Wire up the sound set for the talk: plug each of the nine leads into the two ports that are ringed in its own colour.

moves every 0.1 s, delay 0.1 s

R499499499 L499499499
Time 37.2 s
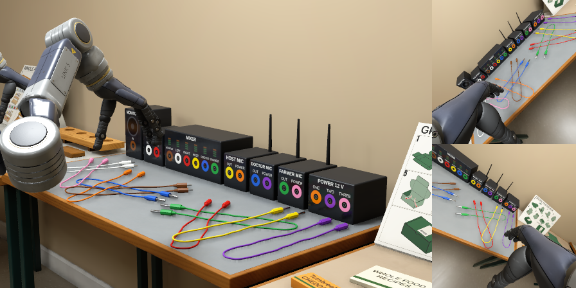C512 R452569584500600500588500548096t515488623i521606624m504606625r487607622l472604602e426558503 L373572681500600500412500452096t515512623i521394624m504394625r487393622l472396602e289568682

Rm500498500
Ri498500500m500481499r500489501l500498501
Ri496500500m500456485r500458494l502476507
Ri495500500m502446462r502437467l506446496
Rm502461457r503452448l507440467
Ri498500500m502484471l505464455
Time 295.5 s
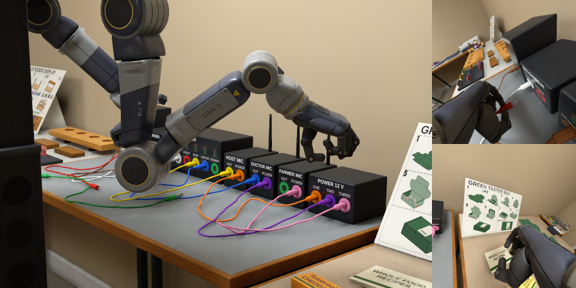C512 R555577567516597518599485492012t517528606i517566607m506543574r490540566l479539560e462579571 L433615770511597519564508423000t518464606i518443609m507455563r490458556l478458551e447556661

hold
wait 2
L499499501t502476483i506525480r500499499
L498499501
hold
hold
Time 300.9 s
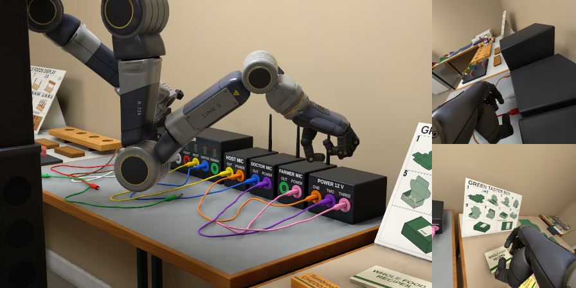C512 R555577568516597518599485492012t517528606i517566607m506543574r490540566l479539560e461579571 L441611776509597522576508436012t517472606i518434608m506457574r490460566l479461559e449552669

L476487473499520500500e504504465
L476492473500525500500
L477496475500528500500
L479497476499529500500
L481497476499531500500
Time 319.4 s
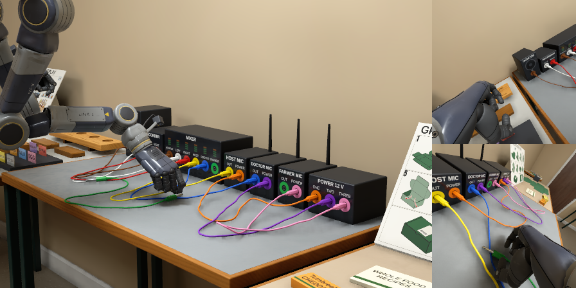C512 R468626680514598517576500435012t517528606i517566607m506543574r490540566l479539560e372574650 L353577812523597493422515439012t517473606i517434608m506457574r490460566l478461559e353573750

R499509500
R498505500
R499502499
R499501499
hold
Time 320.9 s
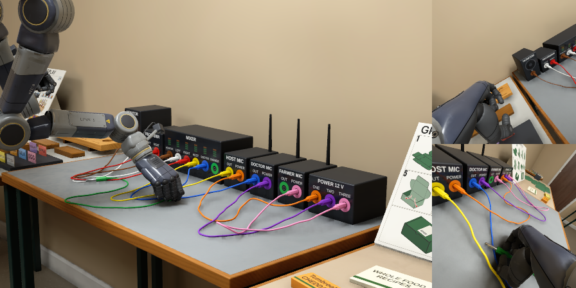C512 R468630681514598517576500435001t517535605i519557607m507543573r490540565l479540558e372574649 L353577812523597493422515439012t517473606i517434608m506457574r490460566l478461559e353573750

Ri505477483m500500497r500500497l501500497
R500497499m500500497r500500497
R500493499m500500497r500500497l501501498
R500487499m500500497r500500497l500500498
R500480499
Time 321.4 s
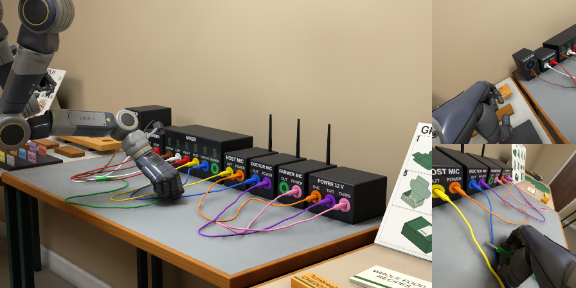C512 R468627681514598517576500435000t518536606i519557608m507543568r490540560l479540554e372574649 L353577812523597493422515439012t517473606i517434608m506457574r490460566l478461559e353573750

R500471496i506476482m500500497r500501497l500500498
R501463492
R503457486m500500497l500501498
R505454481500499500500
R507453475500498500500t503523483m500501498r500501499l500501499e507503503
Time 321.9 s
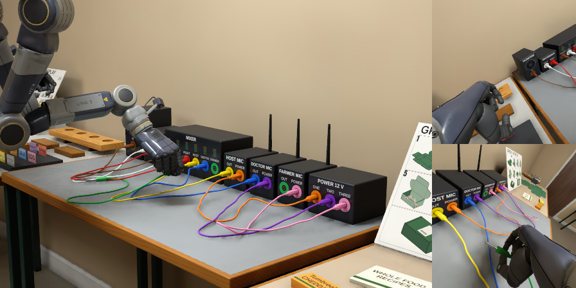C512 R469606676514598517576500435000t518536606i518557608m507543564r490541557l478541552e372574649 L353577812523597493422515439012t517473606i517434608m506457574r490460566l478461559e353573750

R508452473e514505503
R508451472500499500500
R508451472500498500500m500501500r499501499
R508452471
R507452471500499500500
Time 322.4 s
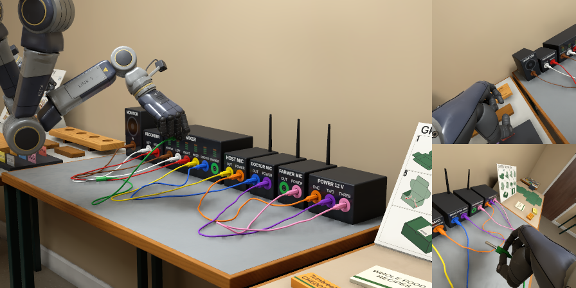C512 R474580661514597517578500438000t518536606i518557608m507545563r490542556l478541551e387578647 L353577812523597493422515439012t517473606i517434608m506457574r490460566l478461559e353573750

R508454471500498500500
R508458473
R506471480500499501500
R505485487
R504491491e513499502
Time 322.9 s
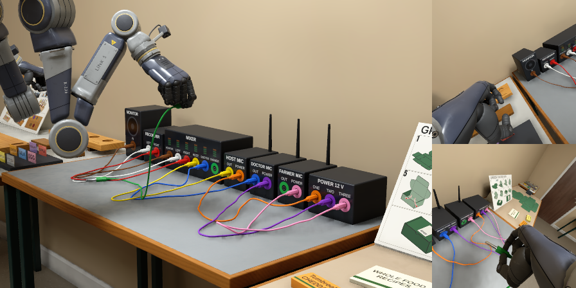C512 R478562649513598518580500440000t518536606i518557608m507545563r490542556l478541551e413578637 L354577812523597493422515439012t517473606i517434608m506457574r490460566l478461559e353573750

R503492491e508500514
R504492491499499499500e507500522
R504493491e507500526
R503493491500500500500e509498527
R503493490e511496527
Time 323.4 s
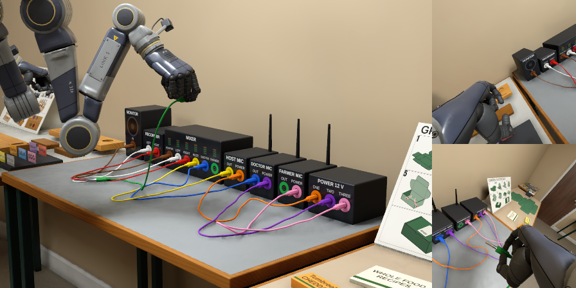C512 R480558645513598518580500441000t518536606i518557608m507545563r490542556l478541551e418577648 L353577812523597493422515439012t517473606i517434608m506457574r490460566l478461559e353573750

R509489482e522492528
R516484470500500500500e537485528
R520482463e546478522
R522482461500499500500e546475510
R522482460e543474498
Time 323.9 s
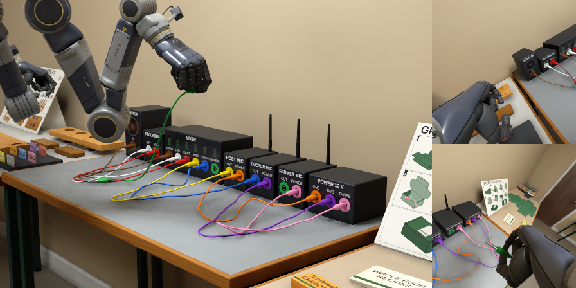C512 R489550630513597518581501441000t518536606i518557608m507545563r490542556l478541551e438568660 L354577812523597493422515439012t517473606i517434608m506457574r490460566l478461559e353573750

R522481460499499500500
R521481461
R521481462
R522481462500499499500
R522481462
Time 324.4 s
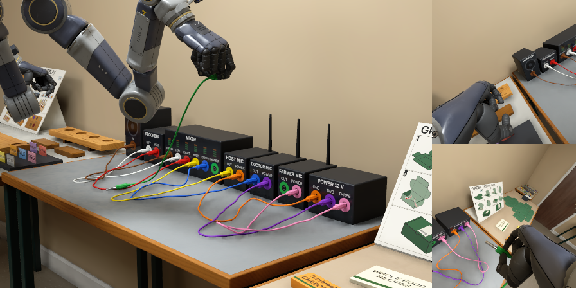C512 R501540609512598518582501443000t519536606i518557608m507545563r490542556l478541551e456554650 L353577812523597493422515439012t517473606i517434608m506457574r490460566l478461559e353573750

R521481462
R521481463499499499500
R521481463
R522481463
R520483465500500500500
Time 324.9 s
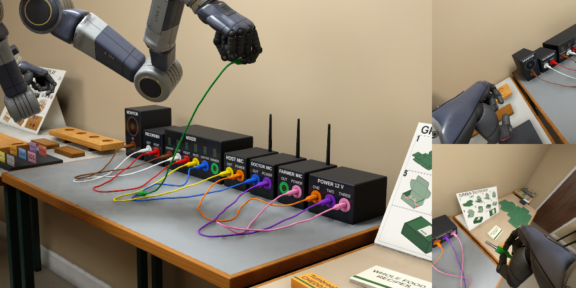C512 R513530588512598518583500444000t519536606i518557608m507545563r490542556l478541551e466539636 L354577812523597493422515439012t517473606i517434608m506457574r490460566l478461559e353573750

R517485470500499500500
R512488478
R507492486
R502495493
R500497498t502523484i506476481r500501500
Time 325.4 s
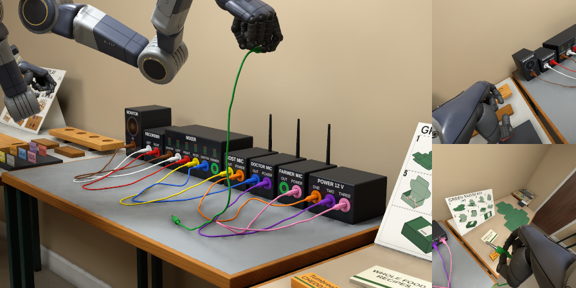C512 R520525577511598519584501445000t519536606i518557608m507545563r490542556l478541551e468529627 L354576812523597494422515439012t517473606i517434608m506457574r490460566l478461559e353573750

hold
hold
hold
hold
hold
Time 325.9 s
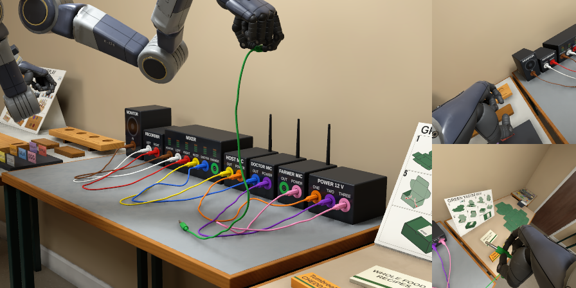C512 R520524577512598518584501445000t518536606i518557608m507545563r490543556l478541551e468530627 L354576812523597494422515439012t517473606i517434608m506457574r490460566l478461559e353573750

R498499501
hold
hold
R498499500
hold
